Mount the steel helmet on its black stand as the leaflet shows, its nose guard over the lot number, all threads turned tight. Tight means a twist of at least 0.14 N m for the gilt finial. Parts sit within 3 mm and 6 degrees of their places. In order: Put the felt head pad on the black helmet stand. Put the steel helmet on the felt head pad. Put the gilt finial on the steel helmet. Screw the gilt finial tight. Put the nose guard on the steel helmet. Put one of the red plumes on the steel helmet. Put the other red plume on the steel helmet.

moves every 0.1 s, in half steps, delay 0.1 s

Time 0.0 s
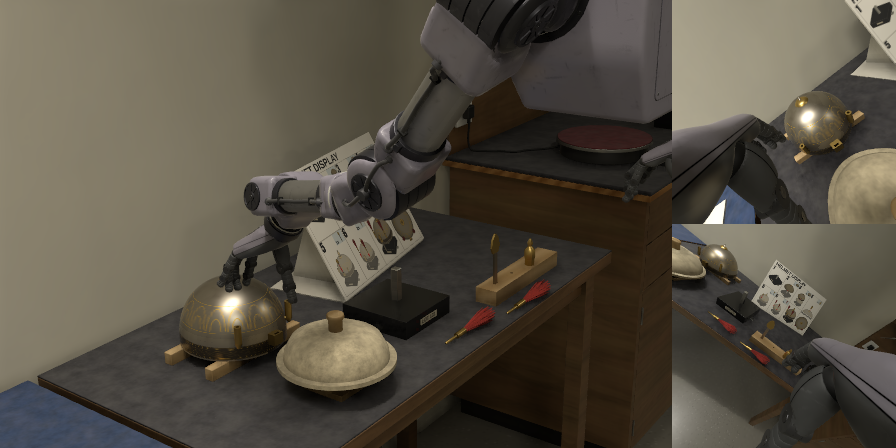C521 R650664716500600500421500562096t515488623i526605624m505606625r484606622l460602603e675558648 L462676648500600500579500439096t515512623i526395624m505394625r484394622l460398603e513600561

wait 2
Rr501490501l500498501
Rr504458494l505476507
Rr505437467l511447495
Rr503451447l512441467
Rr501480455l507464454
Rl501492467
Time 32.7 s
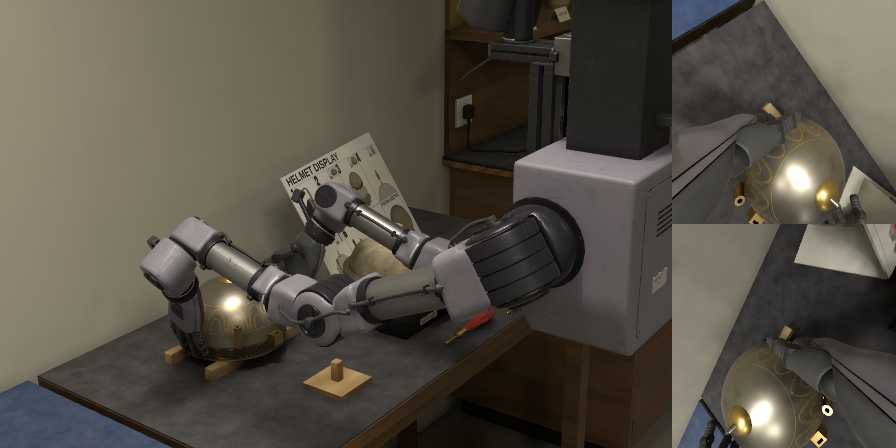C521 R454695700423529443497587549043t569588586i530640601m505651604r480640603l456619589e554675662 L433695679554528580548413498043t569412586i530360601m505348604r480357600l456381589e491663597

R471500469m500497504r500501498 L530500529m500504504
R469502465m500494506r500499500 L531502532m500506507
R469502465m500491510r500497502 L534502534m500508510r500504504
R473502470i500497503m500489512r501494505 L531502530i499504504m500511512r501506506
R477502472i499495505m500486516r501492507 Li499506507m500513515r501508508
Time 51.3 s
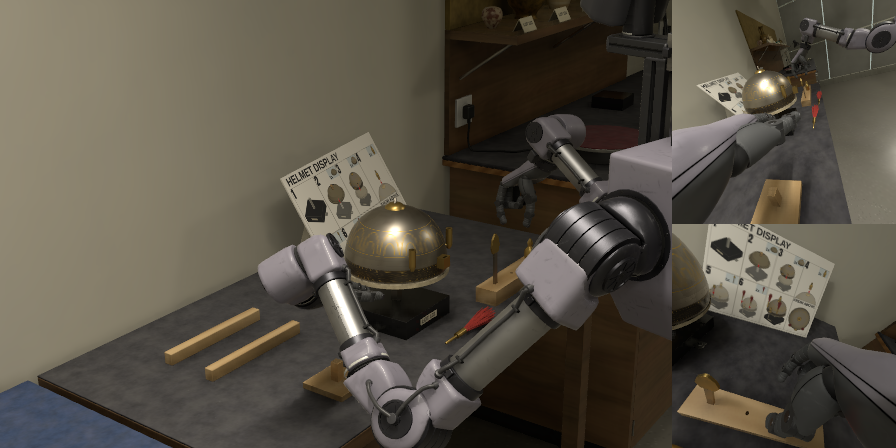C521 R591691767496598482432511573026t515518625i523574625m505543574r489540566l473538560e638671690 L500696640534594509476518405042t569412586i530360601m505351606r480359601l456381589e519688553

R530526511522482498500 L496536448517540532500
R522520509514486499500 L497526462512530524500
R516514508510490498500 L499518477508520515500
R511508506507494499500 L498508490503510506500
hold
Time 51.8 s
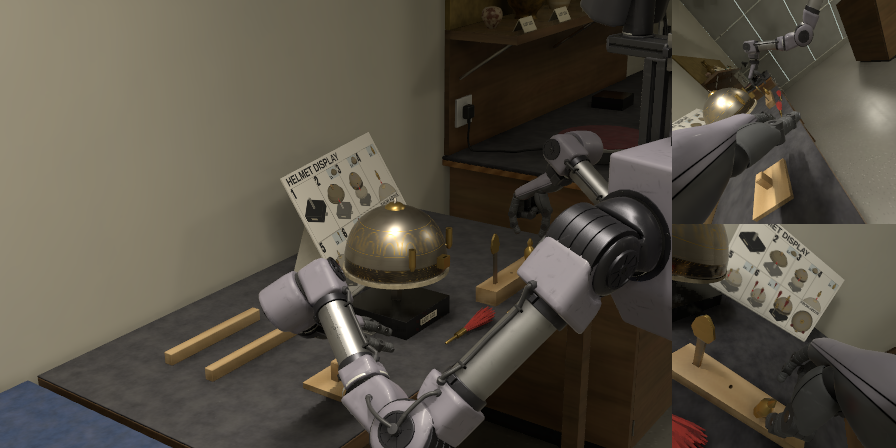C521 R598698771500600499421501562026t515518625i523574625m505543574r489540566l473538560e646678688 L498705627511598515440519422042t569412586i530360601m505351606r480359601l456381589e518685538

L500500500500500500500
hold
hold
R500516500
R500534500
R500546500498502499500
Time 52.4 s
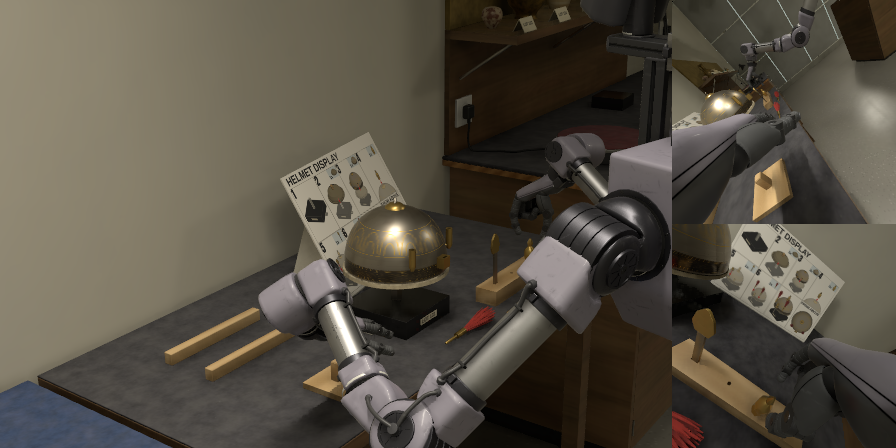C521 R599699771500600500421500561026t515518625i523574625m505543574r489540566l473538560e646679687 L498706627511598515439519423042t569412586i530360601m505351606r480359601l456381589e518684538

R500548500
R500540500
R500526500
hold
R502504501
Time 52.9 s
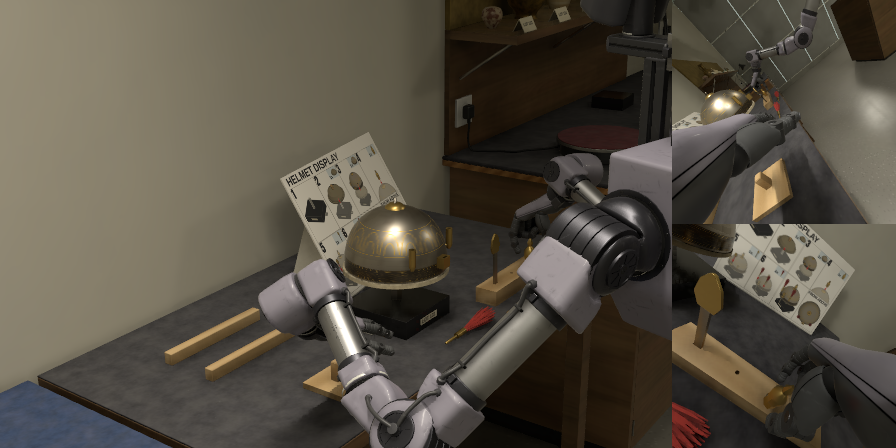C521 R599710771500600500421501562026t515518625i523574625m505543574r489540566l473538560e647681685 L498706627511598515439519423042t569412586i530360601m505351606r480359601l456381589e518684538

hold
R500500500
hold
hold
R499498502
hold
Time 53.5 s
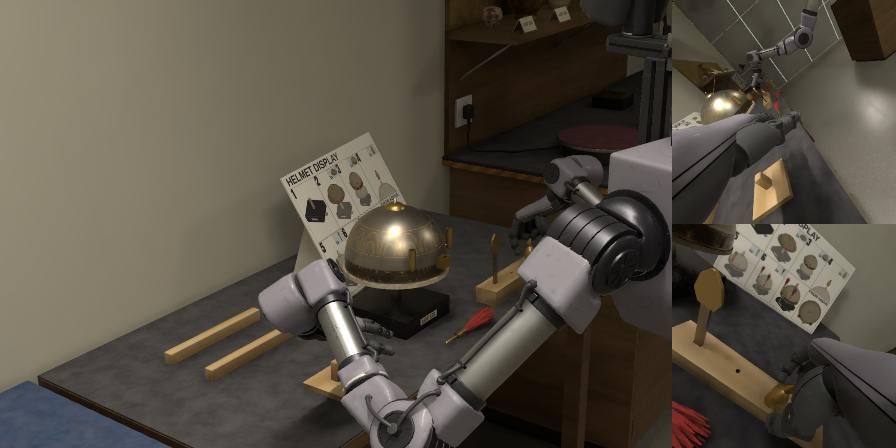C521 R599710771500600500421500562026t515518625i523574625m505543574r489540566l473538560e647682685 L498706627511598515439519423042t569412586i530360601m505351606r480359601l456381589e518684538

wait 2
Rt500505500i500497500
Rt500506500i499495500
Rt500506500
Rt500506500i499495500
Rt500505500i499495500
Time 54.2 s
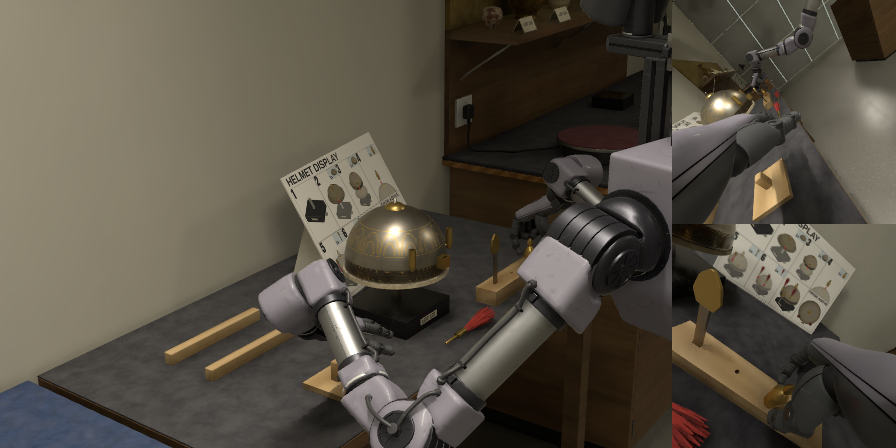C521 R599710771500600500421500562019t515523625i523570626m505543574r489540566l473538560e647681685 L498706627511598515439519423042t569412586i530360601m505351606r480359601l456381589e518684538

Rt500506500i499495500
Rt500506500i499495500
Rt500501499i500499499
Rt501509497i499491497m500500499r500501499l500500499
Rt502517494i499484494m500500497r500500497l500500497
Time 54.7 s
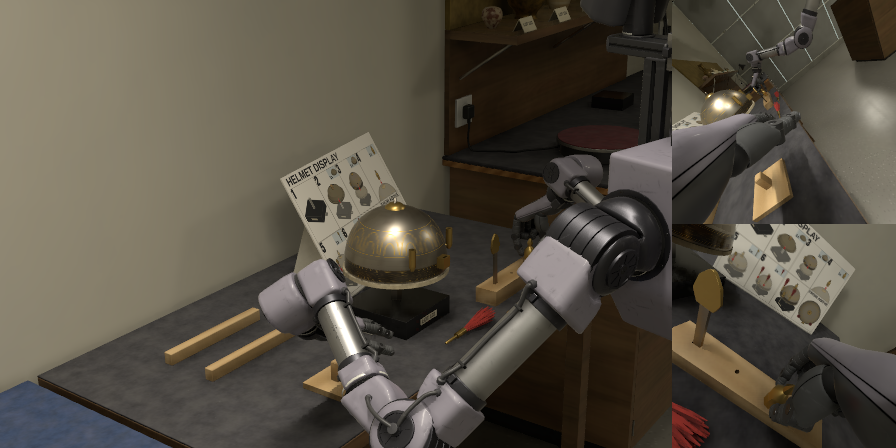C521 R599710771500600500421500562011t515528625i522566626m505543574r489540566l473538560e647681685 L498706627511598515439519423042t569412586i530360601m505351606r480359601l456381589e518684538

Rt502522493i498479493
Rt503520493m500500497r500500497l500500497
R498488499t504516495i499483494m500500497r500500497l500500498
R498468499t505510498i499489497m500500497r500500497l500500498
R500454500t504508498i499491497m500500497r500500497l500500498
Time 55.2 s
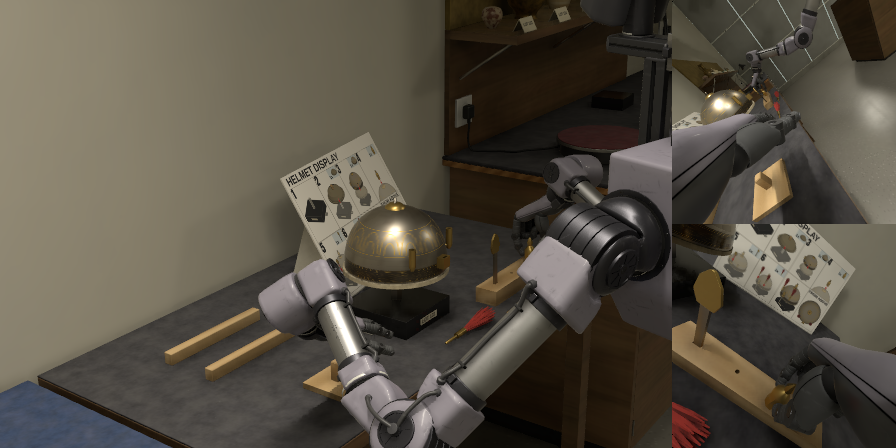C521 R599710771500600500421500562008t513531624i522564625m505544570r489540562l473538556e647681685 L498706627511598515439519423042t569412586i530360601m505351606r480359601l456381589e518684538

R501454503m500500497r500501497l500501498
R500466500t503511497i499489496m500500497r500501497l500501498
R500484500t503514496i499487496m500500497l500501498
R500498500t503516495i499485495m500500497r500501498l500501498
Rt503518494i498483494m500501498
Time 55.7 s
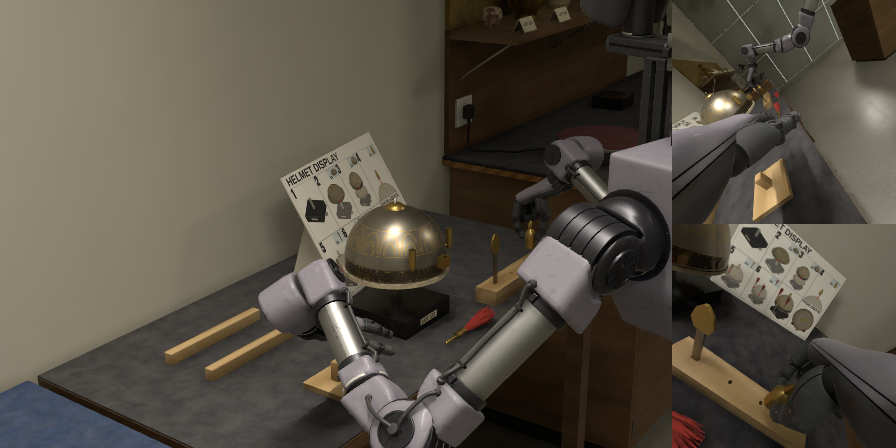C521 R599700771500600500421500562010t514529624i522564625m505544565r488541557l473539553e646679687 L498706627511598515439519423042t569412586i530360601m505351606r480359601l456381589e518684538

Rt504520494i499481493r500501499l500501499
Rt504520493i498480492m500501499r500501499l500501499
hold
R500490500r500501500
R500476500
